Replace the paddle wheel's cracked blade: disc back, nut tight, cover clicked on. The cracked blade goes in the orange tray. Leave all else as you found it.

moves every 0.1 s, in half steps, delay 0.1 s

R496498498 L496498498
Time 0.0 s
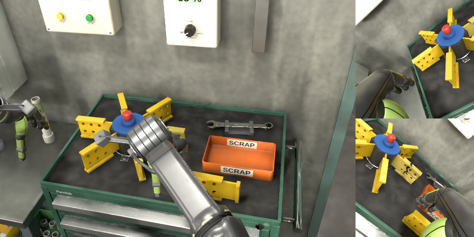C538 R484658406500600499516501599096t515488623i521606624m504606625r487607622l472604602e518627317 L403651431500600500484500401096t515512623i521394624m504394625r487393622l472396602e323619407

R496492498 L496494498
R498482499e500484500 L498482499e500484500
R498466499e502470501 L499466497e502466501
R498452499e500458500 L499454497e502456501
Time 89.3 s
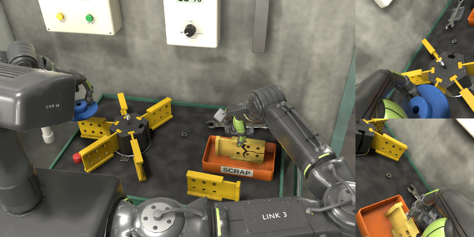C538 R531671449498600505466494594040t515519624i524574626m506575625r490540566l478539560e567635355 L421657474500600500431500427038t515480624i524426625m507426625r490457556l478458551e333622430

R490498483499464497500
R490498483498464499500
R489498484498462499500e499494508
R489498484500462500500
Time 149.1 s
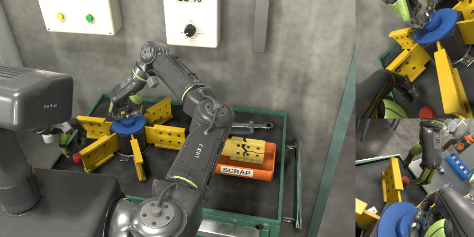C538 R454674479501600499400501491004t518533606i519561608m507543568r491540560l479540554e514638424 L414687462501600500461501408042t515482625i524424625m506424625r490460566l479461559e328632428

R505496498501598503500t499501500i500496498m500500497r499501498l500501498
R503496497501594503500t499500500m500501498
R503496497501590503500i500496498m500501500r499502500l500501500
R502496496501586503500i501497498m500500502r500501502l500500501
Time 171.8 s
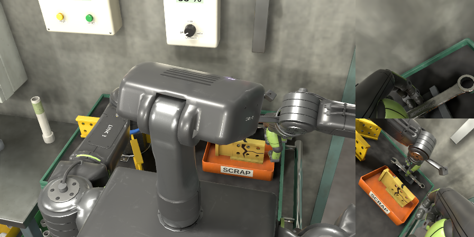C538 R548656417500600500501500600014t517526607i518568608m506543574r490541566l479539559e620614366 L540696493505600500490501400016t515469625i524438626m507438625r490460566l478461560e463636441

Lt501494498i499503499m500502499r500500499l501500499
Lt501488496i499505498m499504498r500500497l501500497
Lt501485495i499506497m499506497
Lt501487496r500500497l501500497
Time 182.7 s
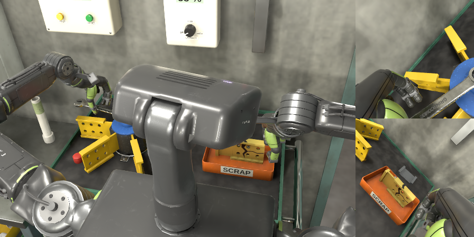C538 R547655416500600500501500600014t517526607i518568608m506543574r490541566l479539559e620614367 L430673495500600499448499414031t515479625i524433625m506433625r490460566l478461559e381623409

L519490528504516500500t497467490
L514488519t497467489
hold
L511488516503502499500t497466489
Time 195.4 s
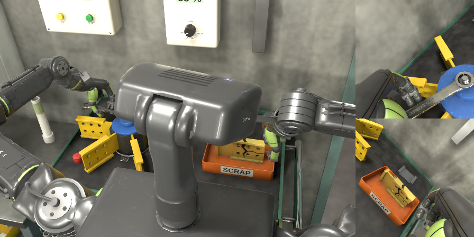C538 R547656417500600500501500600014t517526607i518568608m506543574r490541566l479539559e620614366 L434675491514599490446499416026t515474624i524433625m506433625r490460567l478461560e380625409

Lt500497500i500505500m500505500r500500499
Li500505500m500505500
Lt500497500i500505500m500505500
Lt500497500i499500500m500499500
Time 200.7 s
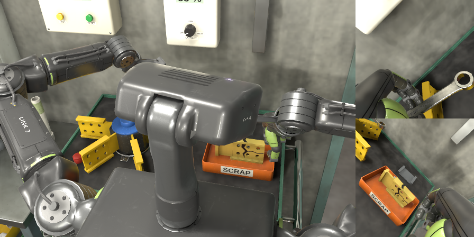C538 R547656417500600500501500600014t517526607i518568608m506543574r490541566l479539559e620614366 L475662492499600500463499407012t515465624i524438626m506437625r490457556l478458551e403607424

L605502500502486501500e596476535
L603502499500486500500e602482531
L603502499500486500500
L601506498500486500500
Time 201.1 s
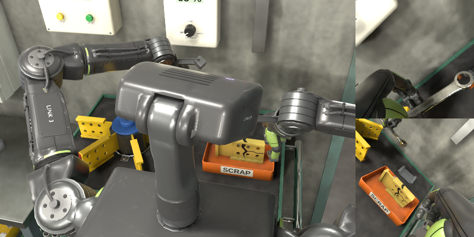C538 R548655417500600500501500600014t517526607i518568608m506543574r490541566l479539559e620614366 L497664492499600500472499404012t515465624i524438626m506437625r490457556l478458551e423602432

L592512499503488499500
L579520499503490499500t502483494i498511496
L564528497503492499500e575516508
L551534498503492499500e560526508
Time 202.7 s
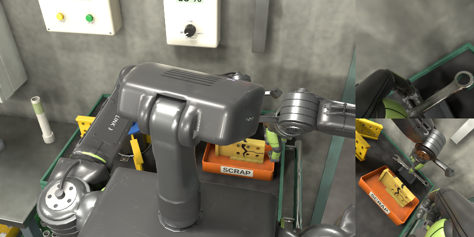C538 R548656417500600500501500600014t517526607i518568608m506543574r490541566l479539559e620614367 L541690493499600504490504401012t515466624i523439625m506438625r490457556l478458551e469621437

hold
L496498498
L494498499
hold
L496496498
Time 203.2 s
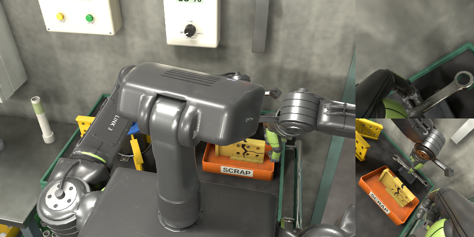C538 R548656417500600500501500600014t517526607i518568608m506543574r490541566l479539559e620614366 L540690493499600504490504401012t515466624i523439625m506438625r490457556l478458551e468621438

hold
hold
L496504498
L496512498499500502500
L496518498
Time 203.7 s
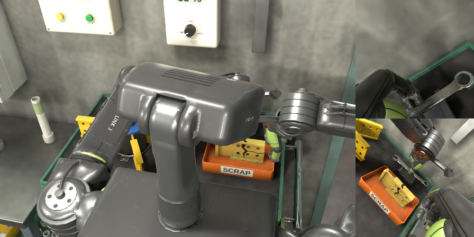C538 R548656417500600500501500600014t517526607i518568608m506543574r490541566l479539559e620614366 L540691493499600504490504401012t515466624i523439625m506438625r490457556l478458551e468621438

L499518497497498501500
L498514499
L498510499500500500500t501487496i499508498m500506498
L496504498t500496499i500503499m500502499
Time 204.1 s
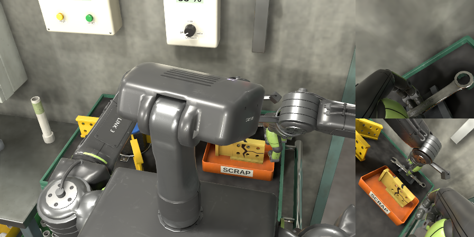C538 R548656417500600500501500600014t517526607i518568608m506543574r490541566l479539559e620614366 L540695493498600503491502400012t515466624i523439625m506438625r490457556l478458551e470624438

L497500497t500501500i500499500m500499500
Lt500503500i500497500m500497500
Lt500504500i500495500m500495500
Lt500507500i500494500m500494500r500502504l501502503
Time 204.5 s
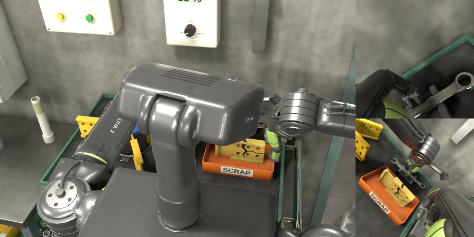C538 R548656417500600500501500600014t517526607i518568608m506543574r490541566l479539559e620614366 L540696493498600503490503401018t515469624i524436625m507435625r490457556l478458551e470624438

Li500496500m500497500r500501504l500501503
Lr500502507l501502505
Lt500501500m500501500l500501503
Lr500500504l500500503
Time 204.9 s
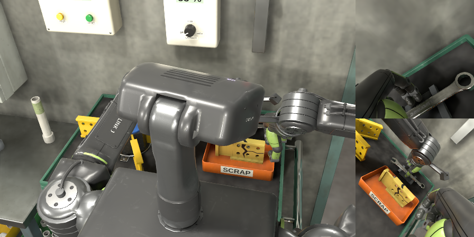C538 R548656417500600500501500600014t517526607i518568608m506543574r490541566l479539559e620614366 L540696493498600503490503401028t515475624i524431625m507431625r490460562l478460556e470624438

Lr500500502l500500502
Lr500500502
Lr500500502l501500501
L496496498l501500501
L496484498
L496468498t500506500i500495500m500494500
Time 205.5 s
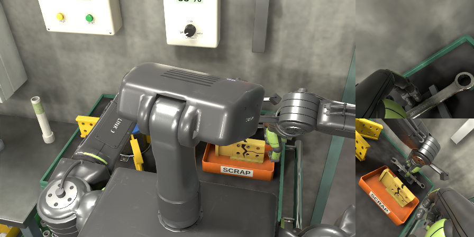C538 R548656417500600500501500600014t517526607i518568608m506543574r490541566l479539559e620614366 L540696493498600503490503401028t515475625i524431625m507432625r490460566l479460559e470624438

L494448498t500507500i500493500m500493500
L487432494
L469418491
L452414486
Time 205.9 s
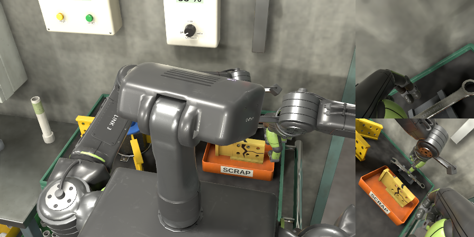C538 R548656417500600500501500600014t517526607i518568608m506543574r490541566l479539559e620614366 L539686493498600503490503401040t515481625i524425625m507425625r490460566l479460559e467619438

L437412484e434440496
L427418482500502500500e427442492
L416434479500504500500e413454490
L406454475498506499500e403468488
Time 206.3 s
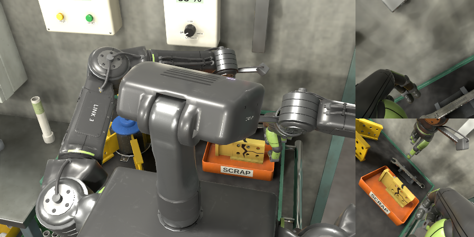C538 R548655417500600500501500600014t517526607i518568608m506543574r490541566l479539559e620614367 L527668490498600504490504401042t515482625i524424625m507425625r490460566l479460559e453606437

L398474473498506499500
L394488474497508501500
L391496475497508501500
L392498473498508499500e393506469
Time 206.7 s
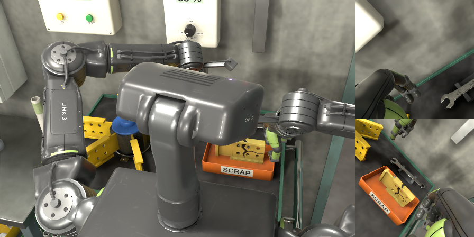C538 R548656417500600500501500600014t517526607i518568608m506543574r490541566l479539559e620614366 L506661484499600503485503401042t515482625i524424625m507425625r490460566l479460559e430602433

L392500473498508499500
L395498472497510501500
L395498472499510502500
L395498472500508500500
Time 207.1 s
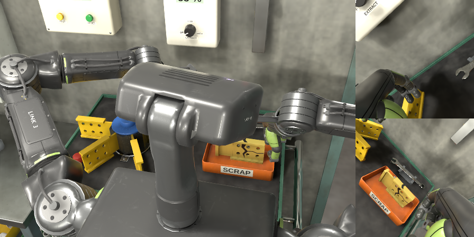C538 R548656417500600500501500600014t517526607i518568608m506543574r490541566l479539559e620614366 L483661479499600502479502402042t515482625i524424625m507425625r490460566l479460559e406605425

L394500474498508499500e410540437
L394498474497508501500e416542431
L395498472497508501500e424552428
L396498473498508499500e430562424
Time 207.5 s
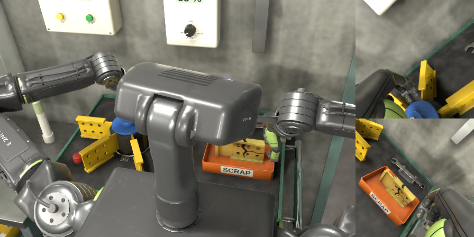C538 R547655417500600500501500600014t517526607i518568608m506543574r490541566l479539559e620614366 L460661473500600502473501404042t515482625i524424625m507425625r490460566l479460559e385614411

L396498473500510500500e441568424
L395498472499510502500
L395498472499508502500
L398502473499508502500
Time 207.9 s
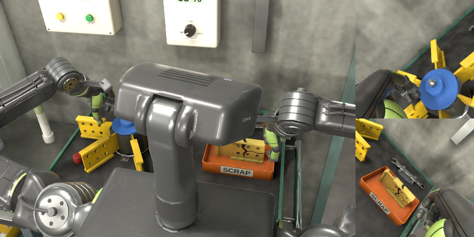C538 R547655417500600500501500600014t517526607i518568608m506543574r490541566l479539559e620614366 L437661468500600501466501406042t515482625i524424625m507425625r490460566l479460559e372629394

L412518477497508501500
L430538481497506501500
L455556487e492546457
L479566493e499536473
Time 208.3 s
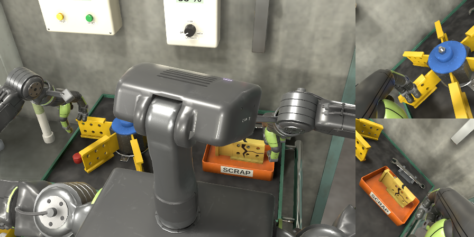C538 R547655417500600500501500600014t517526607i518568608m506543574r490541566l479539559e620614366 L417666463500600500461500408042t515482625i524424625m507425625r490460566l479460559e367642381

L493570495
L501568498
L502558496
L503536497
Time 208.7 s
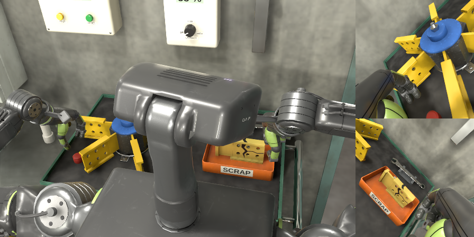C538 R547656417500600500501500600014t517526607i518568608m506543574r490541566l479539559e620614367 L414681462500600499461499408042t515482625i524424625m507425625r490460566l479460559e367648376

L501514498
L501502498
hold
hold
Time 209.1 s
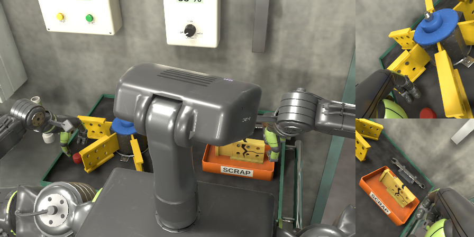C538 R547656417500600500501500600014t517526607i518568608m506543574r490541566l479539559e620614367 L414686462500600499461499408042t515482625i524424625m507425625r490460566l479460559e367648375

hold
L503496497
L506496496
hold
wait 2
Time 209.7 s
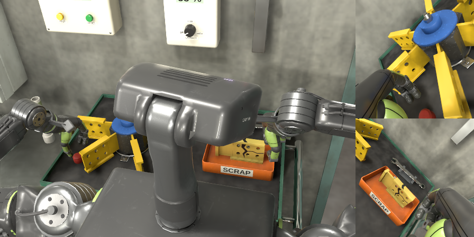C538 R547656417500600500501500600014t517526607i518568608m506543574r490541566l479539559e620614367 L415686462500600499461499408042t515482625i524424625m507425625r490460566l479460559e367648375

L497504497503502499500
L493510497
L493518497
L496524498
L499528497e499492497
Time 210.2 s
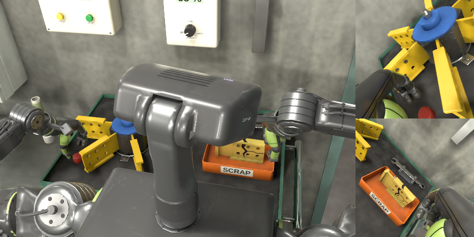C538 R547656417500600500501500600014t517526607i518568608m506543574r490541566l479539559e620614367 L413689462500600500460501408042t515482625i524424625m507425625r490460566l479460559e367649374

L501526498e498486499
L503522499e497484501
L503516499
L502508496
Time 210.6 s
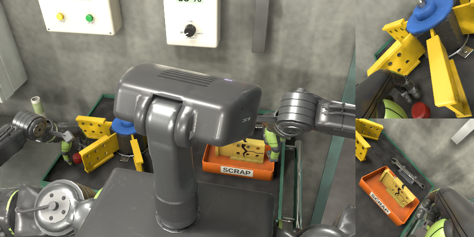C538 R547656417500600500501500600014t517526607i518568608m506543574r490541566l479539559e620614367 L413695462500600500460500408042t515482625i524424625m507425625r490460566l479460559e366646373

hold
hold
Lt500494500i500505500m500505500
hold
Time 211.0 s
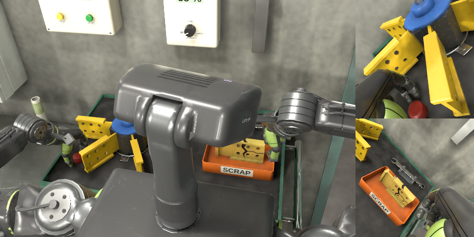C538 R547655417500600500501500600014t517526607i518568608m506543574r490541566l479539559e620614366 L413696462500600500460500408041t515481625i524425625m507425625r490460566l479460559e366646373

Lt500494500i500505500m500505500
Lt500495500i500505500m500505500
Lt500495500i500505500m500505500
Lt500496500i500506500m500505500
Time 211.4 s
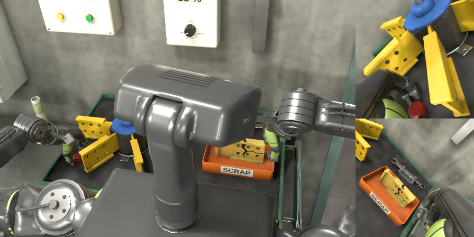C538 R547656417500600500501500600014t517526607i518568608m506543574r490541566l479539559e620614367 L413696462500600500460500408027t515474625i524432626m507432625r490460566l479460559e366646373

Lt500500499i500506500m500501500
Lt500496499i500502499m500502499
Lt501486496i499504498m500505498r500500498l500500499
Lt502478493i498507497m499509496r500500497l500500497
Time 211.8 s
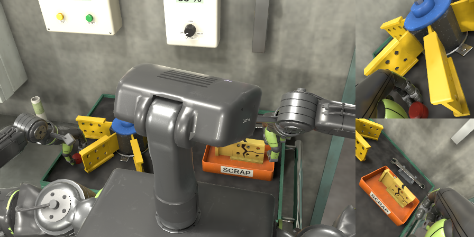C538 R547656417500600500501500600014t517526607i518568608m506543574r490541566l479539559e620614367 L413696462500600500460500408024t515474624i524435625m507434625r490460566l479460559e366646373

Lt502483495m499507497l501500497
Lt502485496m500508497r500500497
Li499508498r500500497l501499498
Lt502484496m500508497l500500498
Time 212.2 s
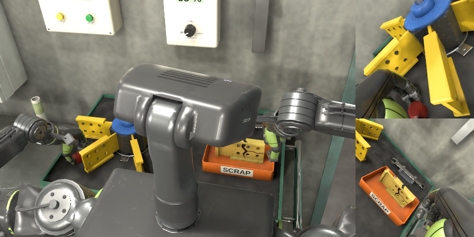C538 R547656417500600500501500600014t517526607i518568608m506543574r490541566l479539559e620614367 L413696462500600500460500408021t515471624i523435625m506434625r490460562l479460556e366646373

Lr500500497l500500498
L501494498l500500498
L501486498r500499497l500499498
L502474496
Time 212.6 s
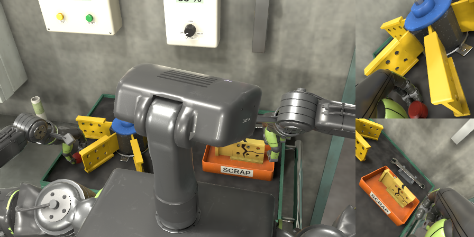C538 R547656417500600500501500600014t517526607i518568608m506543574r490541566l479539559e620614367 L413696462500600500460500408021t515471624i524435625m506434625r490460559l479460553e366646373

L502460496t501483495r500499498l500499498
L503444497i499509498m500509497r500499498
L503426497t501482495l500499499
L503410497r500499499
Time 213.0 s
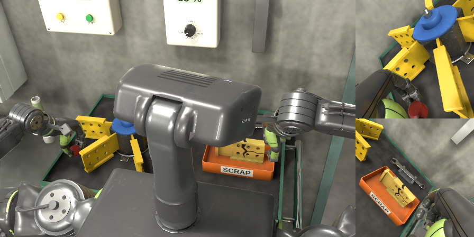C538 R547656417500600500501500600014t517526607i518568608m506543574r490541566l479539559e620614367 L413686462500600501460501408021t515471624i524435625m506434625r490458556l478459551e366646373

L505402498t502481494r500498499
L513402501500504500500t503479493i498510497m499511496
L529412508500508500500t503478493
L547428516499510502500
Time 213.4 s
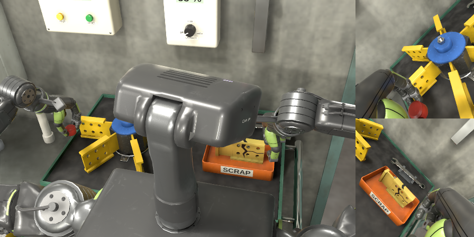C538 R547656417500600500501500600014t517526607i518568608m506543574r490541566l479539559e620614367 L415666463501600501459501409021t514471624i524435625m506434625r490457555l478458551e367643378

L562452523499514502500
L573472527500518500500
L577486529500518500500
L577492529500518500500e526456555
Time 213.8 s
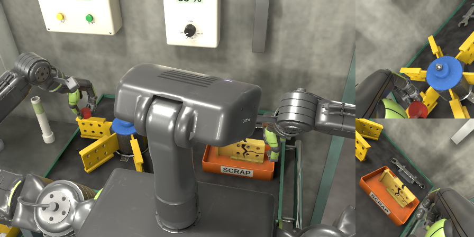C538 R547656417500600500501500600014t517526607i518568608m506543574r490541566l479539559e620614367 L428658468500600500449500414021t514471624i524435625m506434625r490457555l478458551e370634390

L577494529501518498500e531454555
L577492529503518499500e535454554
L574494525500518500500e536464553
L568494523500516500500e538470549
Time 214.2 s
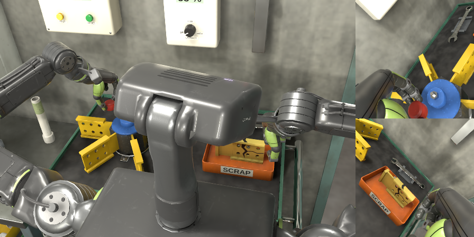C538 R547655417500600500501500600014t517526607i518568608m506543574r490541566l479539559e620614367 L445657475500600500437500422021t514471624i524435625m506434625r490457555l478458551e376624402

L551496518503512499500
L531496509503508499500
L513494501
L503496499
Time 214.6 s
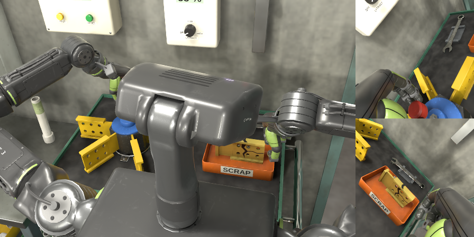C538 R548656417500600500501500600014t517526607i518568608m506543574r490541566l479539559e620614366 L454656479500600500431500427021t514471624i524435625m506434625r490457555l478458551e382620410

hold
Li498511496
hold
hold
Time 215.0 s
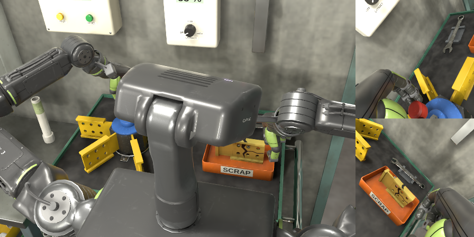C538 R547655417500600500501500600014t517526607i518568608m506543574r490541566l479539559e620614366 L454656479500600501431501427021t514471624i524435625m506434625r490457555l478458551e383619410

L500510496
L496524494
L494536493
L494542493497498501500
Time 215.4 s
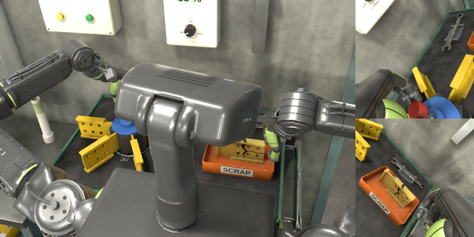C538 R548656417500600500501500600014t517526607i518568608m506543574r490541566l479539559e620614366 L454660479500600501431501427021t514471624i523435625m506434625r490457555l478458551e382621410

L497538497
L499530497500500500500
L502522496
L502516496
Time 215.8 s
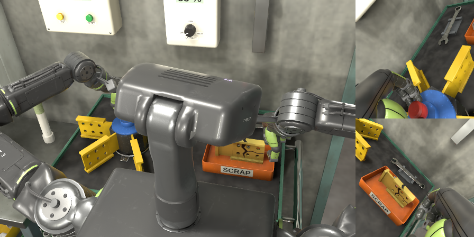C538 R547656417500600500501500600014t517526607i518568608m506543574r490541566l479539559e620614366 L453668478500600500432500427021t514471624i523435625m506434625r490457555l478458551e381623409

L501508498
hold
hold
Lt505469487i498516494m500516493r499500501
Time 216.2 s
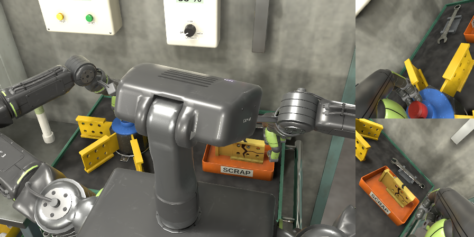C538 R547656417500600500501500600014t517526607i518568608m506543574r490541566l479539559e620614366 L453670478500600500432500427021t514471624i523435625m506435625r490457555l478458551e381624409

Lt505466485i498518494m500518492
L501504498t506464484i497519494m499518492
L501510498
L502516496m499518492r500500499
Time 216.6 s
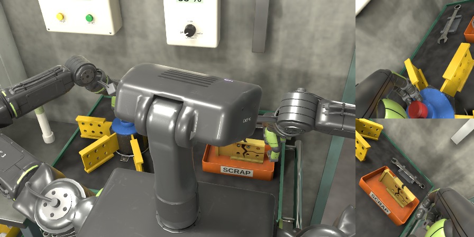C538 R547655417500600500501500600014t517526607i518568608m506543574r490541566l479539559e620614366 L453670478500600500432500427019t515470624i524436625m506435625r489457556l478458551e381624409

L499522497i497519493
L499528497
L499532497
L499536497
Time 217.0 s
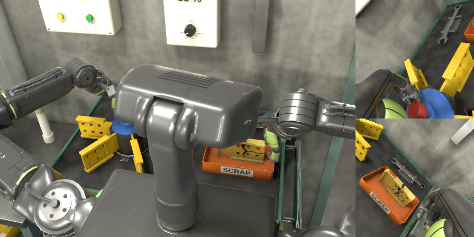C538 R547655417500600500501500600014t517526607i518568608m506543574r490541566l479539559e620614367 L453671478501600501432502427019t515471624i523436625m506436624r490457556l478458551e381625409

L499540497
hold
L496540498
hold
hold
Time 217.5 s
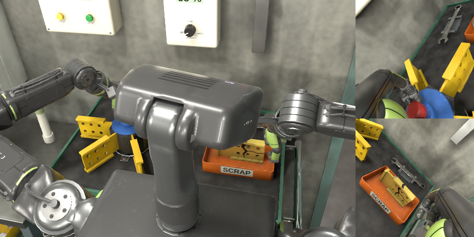C538 R548655416500600500501500600014t517526607i518568608m506543574r490541566l479539559e620614367 L454671478501600502432502427019t515471624i523437625m506436624r490457556l478458551e381625409

L497532497
L497524497
L499512497e502492501
L499502497
L499494497
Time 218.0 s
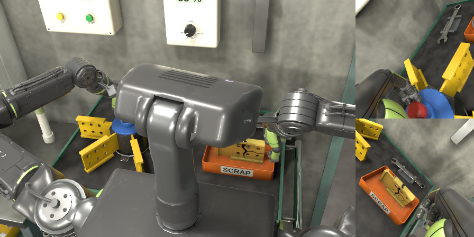C538 R548655417500600500501500600014t517526607i518568608m506543574r490541566l479539559e620614366 L454671478500600501432501427019t515471624i523437625m506436624r490457556l478458551e381624409

L499488497
L500488496
Lt504463483i498518493
hold
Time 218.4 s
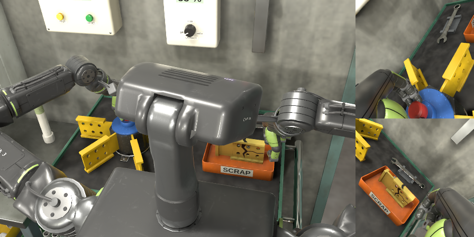C538 R548656417500600499501501600014t517526607i518568608m506543574r490541566l479539559e620614366 L453670478500600499432500427020t516471624i523436625m506436624r490457556l478458551e381624409

hold
L500494496
L499498497t502472489i498514495m500513494
Lt501490498i499505499m500505499
Lt500501500i500499500m500499500
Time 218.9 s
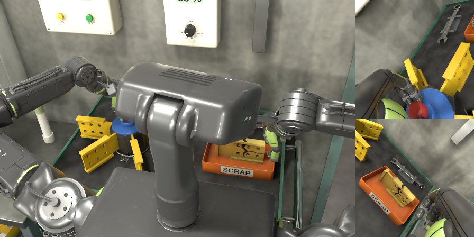C538 R548655417500600500501500600014t517526607i518568608m506543574r490541566l479539559e620614366 L453670478500600500432500427020t516471624i524436625m506436625r490457556l478458551e381624409

Lt500503500i500497500m500497500
Lt500504500i500495500m500496500
Lt500513500i500488500m500488500r500502504l501502504
Lt500510500i499489500m500488500r500501503l500501503
